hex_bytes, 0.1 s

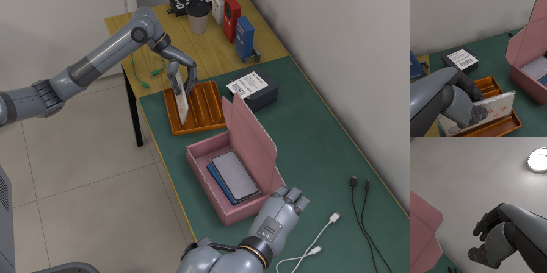R 162 836 467, 41 67 62, 44 -74 51, 22, tips 17 27 123, 25 66 125, 6 66 124, -14 66 121. L -64 995 934, -2 86 -51, -97 -14 -21, 6, tips 17 -34 123, 24 -56 125, 6 -56 124, -13 -56 121. Base. Camera 1861, 0 79 61, 100 0 0

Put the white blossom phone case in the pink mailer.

800800800800800800C488008008008008008008008008008008008008B77F57A386B81179FFFF8008008008018127FD800800800800800800800800800
